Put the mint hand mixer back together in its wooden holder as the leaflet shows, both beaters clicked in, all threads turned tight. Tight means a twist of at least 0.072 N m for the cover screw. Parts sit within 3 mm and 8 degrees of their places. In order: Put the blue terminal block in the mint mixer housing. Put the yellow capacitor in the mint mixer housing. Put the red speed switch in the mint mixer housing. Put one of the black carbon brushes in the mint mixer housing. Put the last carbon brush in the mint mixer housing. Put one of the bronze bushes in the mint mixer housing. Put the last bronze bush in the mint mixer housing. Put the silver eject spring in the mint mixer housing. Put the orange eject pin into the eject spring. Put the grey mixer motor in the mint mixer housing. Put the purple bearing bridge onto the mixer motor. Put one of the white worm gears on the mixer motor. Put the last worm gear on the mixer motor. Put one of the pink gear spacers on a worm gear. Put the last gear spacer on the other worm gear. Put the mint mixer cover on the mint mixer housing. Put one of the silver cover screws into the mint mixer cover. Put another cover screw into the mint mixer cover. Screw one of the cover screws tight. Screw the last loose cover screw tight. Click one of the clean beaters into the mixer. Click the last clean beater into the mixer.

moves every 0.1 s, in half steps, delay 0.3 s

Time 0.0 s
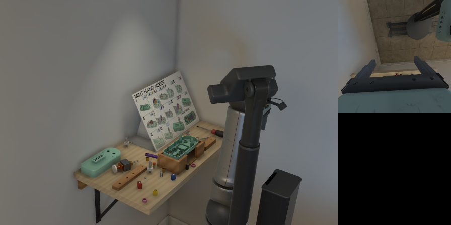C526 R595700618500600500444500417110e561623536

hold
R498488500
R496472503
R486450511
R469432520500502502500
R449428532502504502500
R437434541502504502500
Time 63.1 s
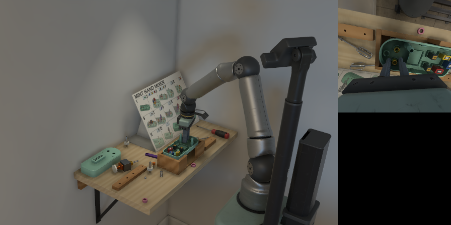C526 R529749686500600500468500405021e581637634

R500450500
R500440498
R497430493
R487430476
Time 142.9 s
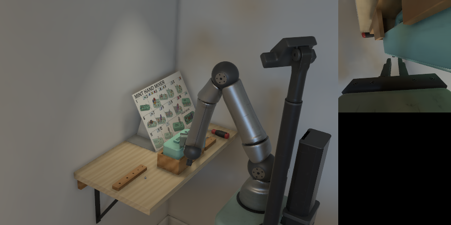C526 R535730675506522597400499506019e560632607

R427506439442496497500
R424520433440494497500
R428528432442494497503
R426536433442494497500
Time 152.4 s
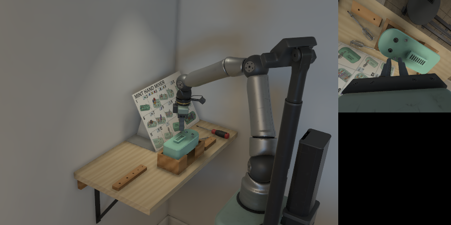C526 R523732683500600500502500400019e589635634

R500510498
R502520498
R500522498
R500518500500500498481
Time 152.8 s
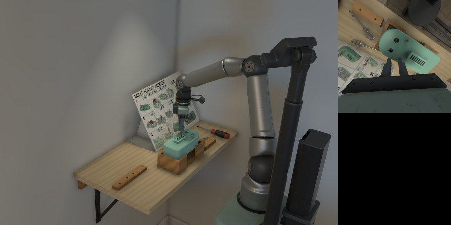C526 R523734683500600500503500400019e589635634

R500510500
hold
hold
R500502500500508500500
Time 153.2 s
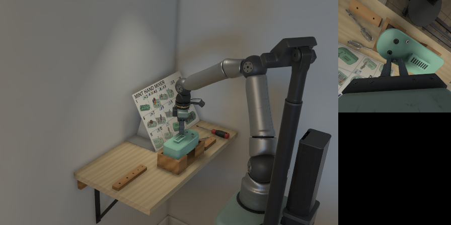C526 R523737683501600500503500400008e588636636

R500502500500548500500
R500502500500588500500
R500502500500606500500e485492485
R500502500500610502500
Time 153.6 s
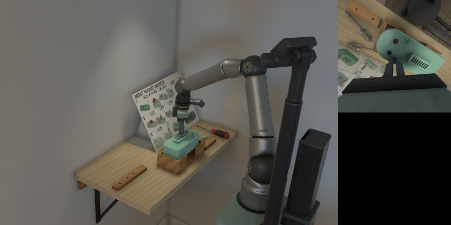C526 R523737683501600500478500402008e587636635

R500502500500612500500
R500502500500612500500
R500502502500610500500
R500502502500610500500
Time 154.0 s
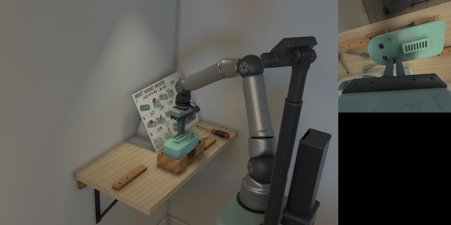C526 R523737683500600500413500451008e583634631

R502502502500610500500e488498488
R502500502500610500500
R502502502500610500500
R500502500500610500500
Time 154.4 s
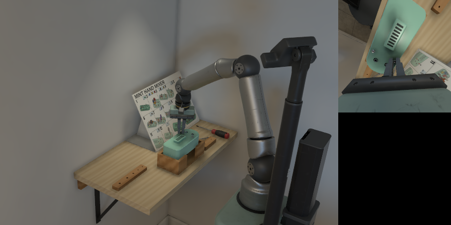C526 R523737683500600500402500522008e579633627

R502500500500610500500
R502500500500610500500
R502500500500610498500e488498490
R502500500500610498500
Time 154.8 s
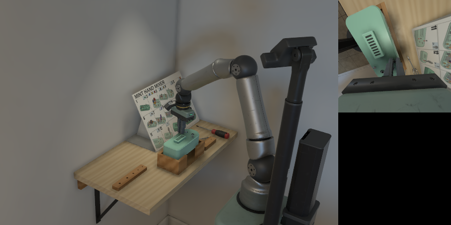C526 R523737683499600500451500587008e575633624

R500500500500612500500
R500500500500604500500
R500500500500562500500
R500500500500522500500
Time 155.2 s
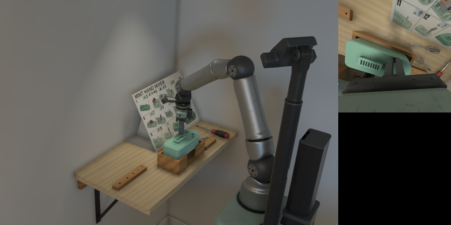C526 R523737683500600500533500594008e572632622

hold
hold
R500500500500498500510
R500500500500498500507
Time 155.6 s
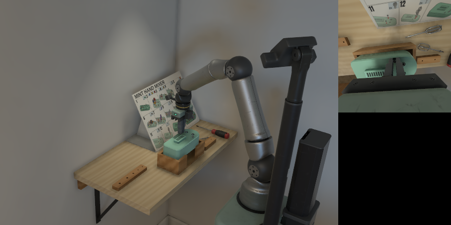C526 R523737683500600500558500581007e570632621

hold
hold
R500500500500492500500
R500500500500452500500
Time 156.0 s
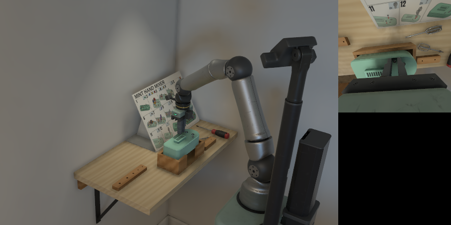C526 R523737683500600500558500582014e570632621

R500500500500410500500
R500500500500390500500e519500515
R500500500500386500500
R500500500500386500500
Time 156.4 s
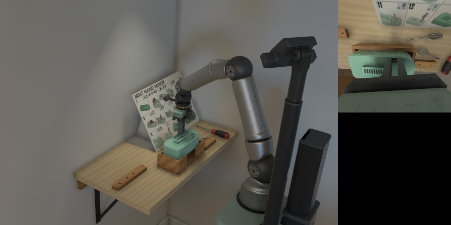C526 R523737683500600500526500597014e572632622

R500500498500386500500
R500502500500386500500
R500502500500386500500e520504519
R500500500500386500500
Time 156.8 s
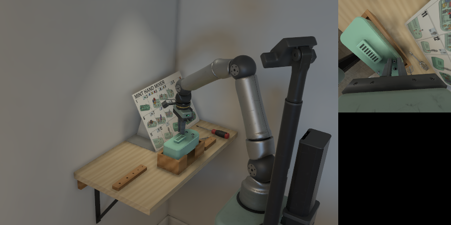C526 R523737683500600500443500582015e575633624

R502500500500386500500
R500500500500386500500
R500500500500386500500
R500500500500386500500e520506521
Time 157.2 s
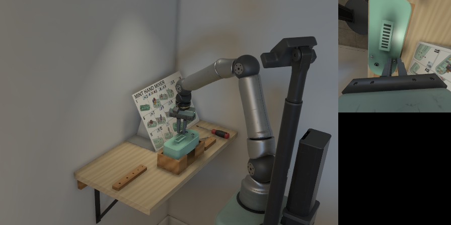C526 R523737683499600500400499509015e580633628

R500500500500388500500
R500500500500388500500
R500500500500386500500
R500500500500386500500e523510524
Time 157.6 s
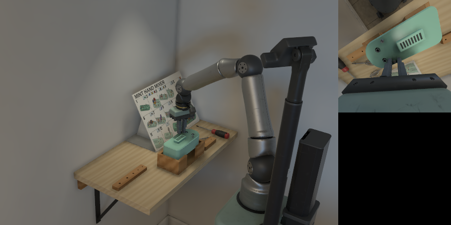C526 R523737683500600500428499430014e584634632

R500500500500386500500
R500500500500386500500
R500500500500386500500e525516526
R500500500500386500500
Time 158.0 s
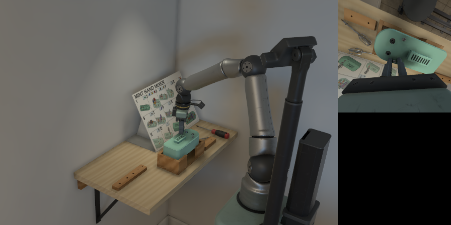C526 R523737683500600500507500400015e588636636

R500500500500386500500
R500500500500386500500e528520531
R500502500500386500500
R500502500500386500500
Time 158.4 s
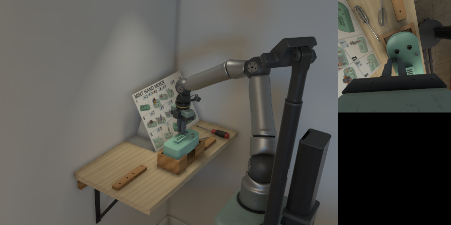C526 R523737683500600500581499441015e594640642

R498500500500394500485e529528533
R500500500500434500500
hold
hold
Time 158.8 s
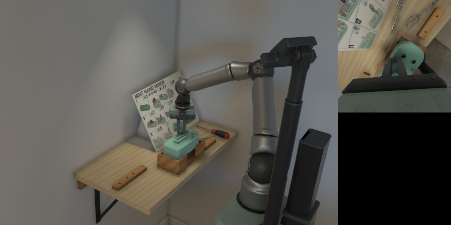C526 R523737683501600500598499522013e600645649

R500500500500508500500
R500500500500548500500
R500500500500592500500
R500500500500610500500
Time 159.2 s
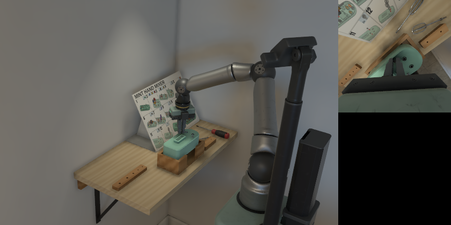C526 R523737683501600500596499529008e601646650

R500500500500614500500
R500500500500614500500e476480470
R500500500500614500500
R500500500500614500500
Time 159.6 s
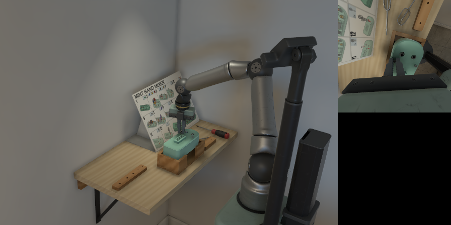C526 R523737683500600500589500454008e595640643

R500500500502614500500
R500500500500614500500e477488478
R500500500500614500500
R500500500500614500500
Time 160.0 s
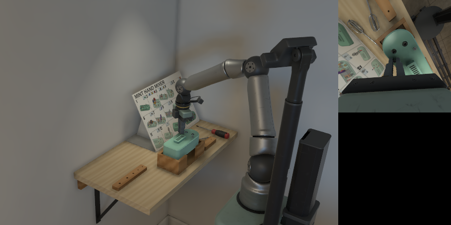C526 R523737683500600500522500403008e589637637

R500500500500612500500
R500500500500612500500
R500500500500614500500e483496487
R500500500500614500500
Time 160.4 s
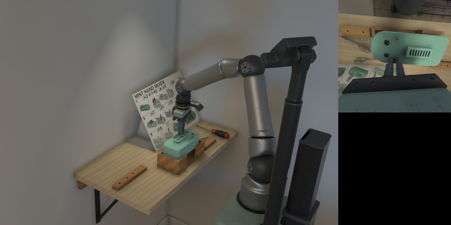C526 R523737683500600500440500420008e584635632

R500500500500614500500
R500500500500614500500
R500500500500614500500
R500500500500614500500
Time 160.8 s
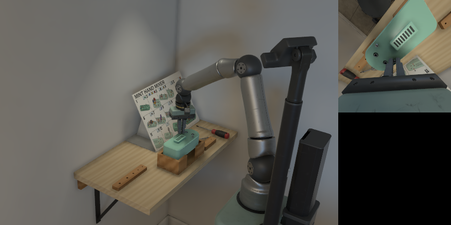C526 R523737683500600500400500494008e580633628

R500500500500614500500
R500500500500614500500e488498490
R500500500500614500500
R500500500500614500500
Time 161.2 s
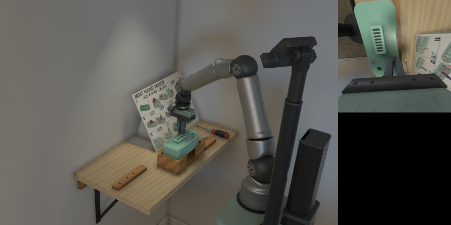C526 R523737683500600500431500573008e576633625

R500500500500614500500
R502500500500614500500
R502500500500606500500
R500500500500564500500
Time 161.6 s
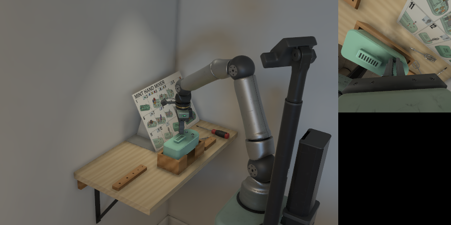C526 R523737683500600500522500598008e572633622

R500500500500522500500
hold
hold
R500500500500500500510
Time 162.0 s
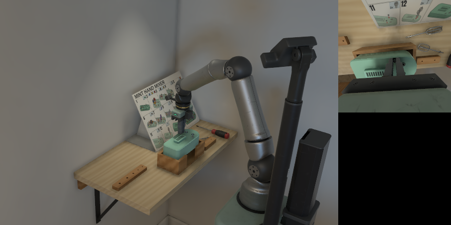C526 R523737683500600500558500581008e570632620

R500500500500500500507
R500500500500492500500
R500500500500450500500e512500510
R500500500500408500500
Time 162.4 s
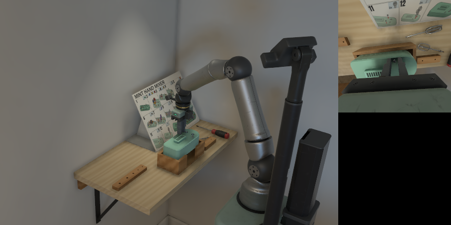C526 R523737683500600500558500581015e570632620

R500500500500390500500
R500500500500386500500
R500500500500386500500
R500500500500386500500
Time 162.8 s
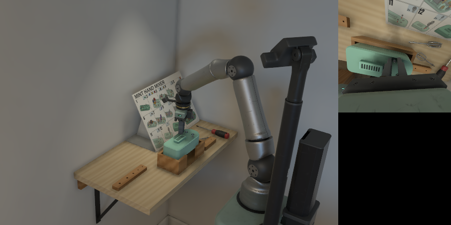C526 R523737683500600500504500600015e573632623

R500500500500386500500e519502517
R500500500500386500500
R502500500500386500500
R500502498500386500500
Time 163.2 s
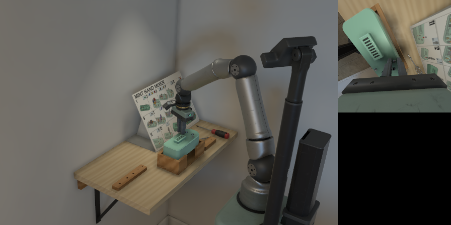C526 R523737683500600500426500568015e576633625

R500500500500386500500
R500500502500386500500e522506520
R500500500500386500500
R500500500500386500500
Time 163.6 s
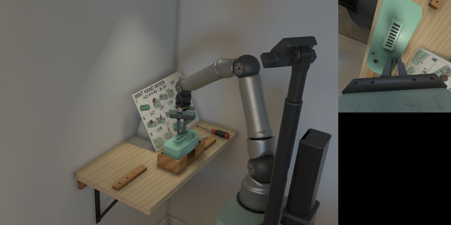C526 R523737683500600500401500487015e580633628

R500500498500386498500
R500500500500386500500e523510524
R500500502500388500500
R502500502500388500500
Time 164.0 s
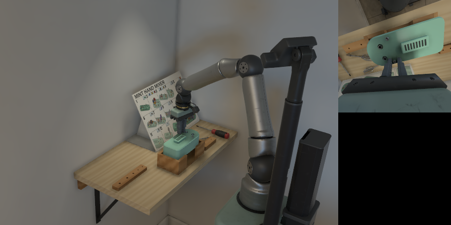C526 R523737683500600500446500416015e584635632

R498500498500386500500
R500500500500386500500e526514528
R500502500500386500500
R500502500500386500500
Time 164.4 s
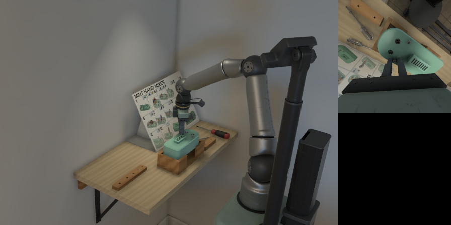C526 R523737683500600500539500408015e589637637

R500500500500386500500
R500500500500386500500e531526533
R500500500500386500500
R500500500500394500485
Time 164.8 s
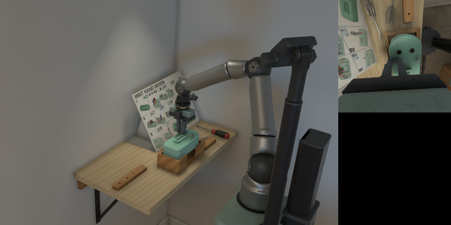C526 R523737683500600500595500470015e595641644

R500500500500434500500
hold
hold
R500500500500508500500
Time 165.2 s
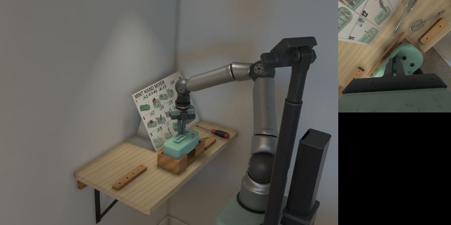C526 R523737683500600500595500530008e601646650

R500500500500548500500
R500500500500592500500
R500500500500612500500e476476472
R500502500500614500500
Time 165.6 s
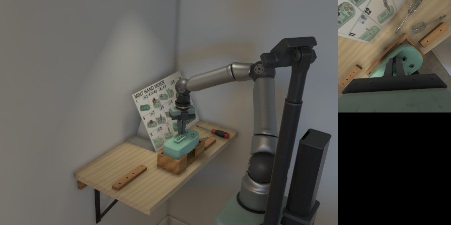C526 R523737683500600500599500517007e599645648

R500500500500614500500
R500500500500614500500
R500500500500612500500
R500500500500614500500
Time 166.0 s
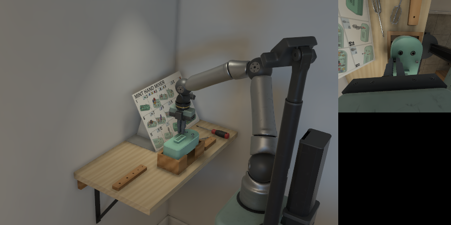C526 R523737683500600500577500436007e594639642

R500500500500614498500e477490478
R500500500500614498500
R500500500500614500500
R500500500500614500500
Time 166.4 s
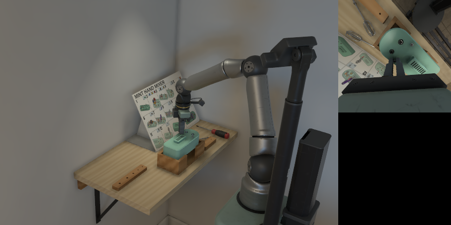C526 R523737683500600500490500400007e588636636

R500500500500614500500
R500500500500614500500e483494485
R500500500500612500500
R500500500500612500500
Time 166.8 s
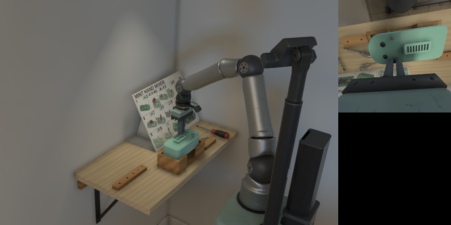C526 R523737683500600500424499435007e583634631

R500500500500614500500
R500500500500614500500
R500500500500614500500e486498489
R500500500500614500500
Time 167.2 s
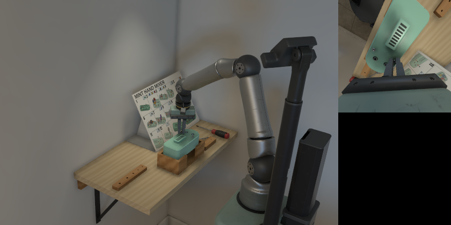C526 R523737683499600500401499515007e579633627

R500500500500616500500
R500500500500614500500
R500500500500614500500
R500500500500614500500
